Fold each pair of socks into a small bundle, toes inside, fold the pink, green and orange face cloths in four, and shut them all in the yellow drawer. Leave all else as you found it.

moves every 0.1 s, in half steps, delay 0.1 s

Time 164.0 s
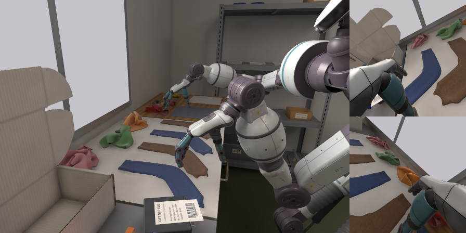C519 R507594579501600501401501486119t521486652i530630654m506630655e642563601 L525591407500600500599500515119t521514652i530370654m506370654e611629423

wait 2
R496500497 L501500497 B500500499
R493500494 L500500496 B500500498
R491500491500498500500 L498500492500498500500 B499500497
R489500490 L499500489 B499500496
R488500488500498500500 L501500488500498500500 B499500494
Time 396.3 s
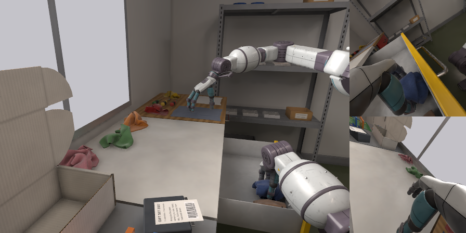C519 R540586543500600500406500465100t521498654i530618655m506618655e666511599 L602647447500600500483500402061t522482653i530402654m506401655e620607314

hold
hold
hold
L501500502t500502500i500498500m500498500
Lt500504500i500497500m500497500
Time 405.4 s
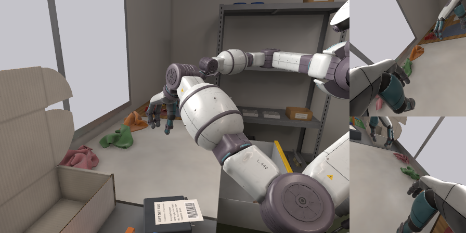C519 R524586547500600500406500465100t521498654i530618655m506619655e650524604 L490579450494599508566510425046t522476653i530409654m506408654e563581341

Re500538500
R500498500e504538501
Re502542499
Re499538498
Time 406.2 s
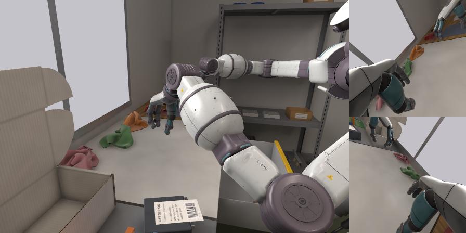C519 R524585548500600500406500465100t521498654i530618655m506619655e651540603 L490579450494599508566510425046t522476653i530409654m506408654e563581341

Re498544494
Re498544492
R500500500500500500500e495542491
Re497544490
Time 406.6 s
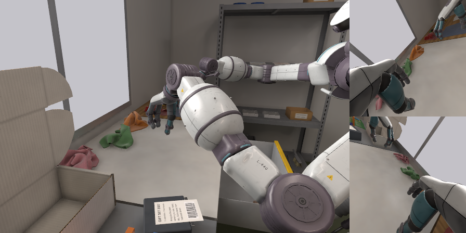C519 R524585548500600500406500465100t521498654i530618655m506619655e650548602 L490579450493599508566510425046t522476653i530409654m506408654e563581341

Re497550488
Re492548486
R498500501e491550484
Re494540487
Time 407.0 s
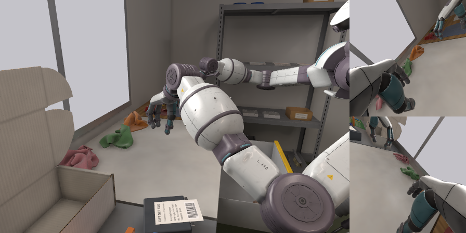C519 R524585548500600500406500465100t521498654i530618655m506619655e649558599 L490579450494599508566510425046t522476653i530409654m506408654e563581341

hold
hold
hold
R477500506500502500500t501501500i500499500m500498500
R450500513500506500500t501503500i500496500m500496500
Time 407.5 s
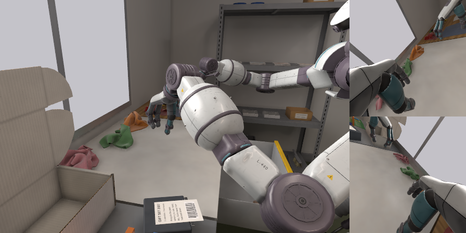C519 R524585548500600500406500465100t521498654i530618655m506618655e648560598 L490579450494599508566510425046t522476653i530409654m506408654e563581341

R418502520500508500500t500503500m500496500
R403504526500510500500t500504500i500495500m500495500
R400504529500510500500t500507500i500493500m500493500
R404504530502510501500t500509500i500491500
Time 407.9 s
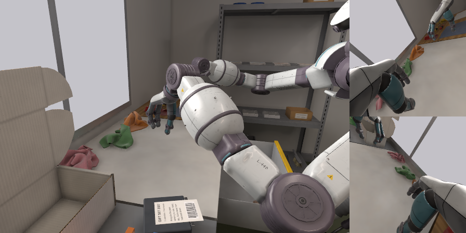C519 R505586553501600499404501472087t521503654i530611655m506612655e633562591 L489579450494599508566510425046t522476653i530409654m506408654e563581341

R411504530502508501500t500510500i500490500m500493500
R415506531502508501500t500510500i500490500m500492500
R420506532502508501500t500509500i500490500m500490500
R425508530503508503500t500509500i500495500m500489500
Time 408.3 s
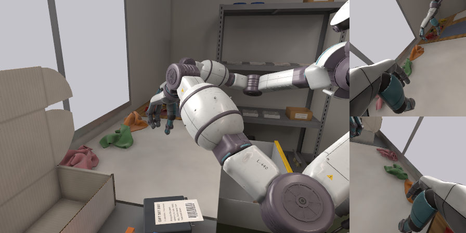C519 R488587559502600499403501477064t522515654i530598655m506602655e619561583 L490579450493599508566510425046t522476653i530409654m506408654e563581341

R434508530501508504500t500509500i500495500m500495500
R440510533t500508500i500494500m500495500
R445512535501506502500t500502500m500494500
R450518538502506501500t500503500i500494500e464484474
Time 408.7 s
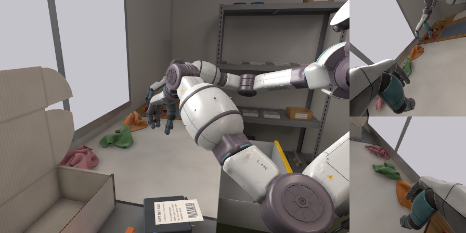C519 R477589565501600499402501480048t522524654i530592655m506594655e610560577 L490579450493599508566510425046t522476653i530409654m506408654e563581341

R455520541502506501500t500504500i500495500m500494500
R461520541t500505500i500495500m500495500
R472518534501504502500t500505500
R480514526t500506499i500495499m500498499
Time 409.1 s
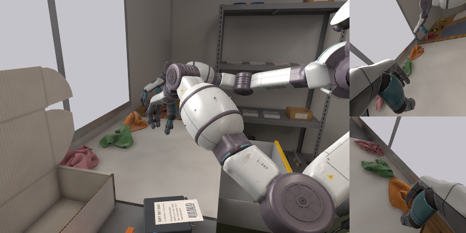C519 R469593573501600499401501483037t522528654i530586655m506587655e603557572 L490579450493599508566510425046t522476653i530409654m506408654e563581341

R491508513t500502500i500499500m500499500
R497504505502500501500i500501500
hold
hold
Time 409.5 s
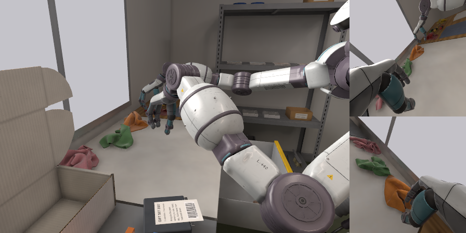C519 R467595575500600500401500484033t522531654i530585655m506585655e602557571 L490579450494599508566510425046t522476653i530409654m506408654e563581341

hold
R493508496501496502500t500501500i500499500m500499500
R486520493499492504500t500503500i500498500m500498500
R478532489499488504500t500503499
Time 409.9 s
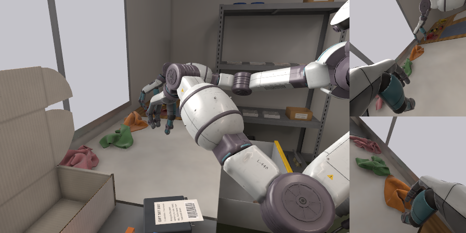C519 R466596574499600500402499482032t522532654i530584655m506584655e602557570 L490579450493599508566510425046t522476653i530409654m506408654e563581341

R474540488500488506500t500508498i500496499m500497499
R475540486500488506500t500503500i500497500m500497500
R481540491499490504500t500502500i500498500m500498500
R486536493t501509498i500494499m500496499
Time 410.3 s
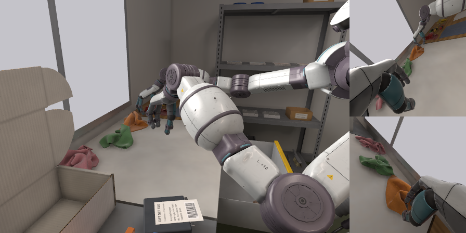C519 R461604572496600499404496474024t522537653i530581654m506581655e598560565 L490579450494599508566510425046t522476653i530409654m506408654e563581341

R489536497t499500500i500498500m500498500
R493536498501500502500t500503499i500497499m500498499
R495534497t499495502i500502501m500500501
R498530501t500497501
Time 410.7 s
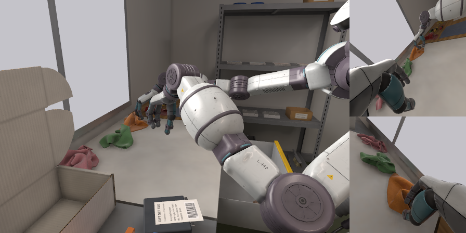C519 R460611571495600499404495473018t522540652i530578654m506579654e596562562 L490579450494599508566510425046t522476653i530409654m506408654e563581341

R498526501
R500522500t500499500
R500520500
R500516500
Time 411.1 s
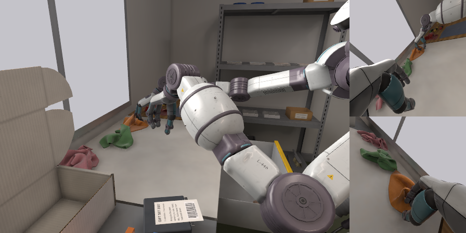C519 R459616572494600499404494473021t521537653i530579655m506579655e596564561 L490579450493599508566510425046t522476653i530409654m506408654e563581341

hold
R500512500m500501499
hold
Rm500501500
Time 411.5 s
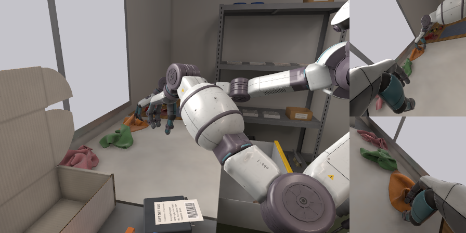C519 R459616571494600499404494473021t521537653i530579655m506579654e596564561 L490579450493599508566510425046t522476653i530409654m506408654e563581341

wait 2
R498508501t500502500i500499500m500499501
Rt500506499i500496499m500499500
R496508499t501515496i500491497m500497499
Rt502522493i500486496m500494498
R496508499t502521492i500485495m500494498
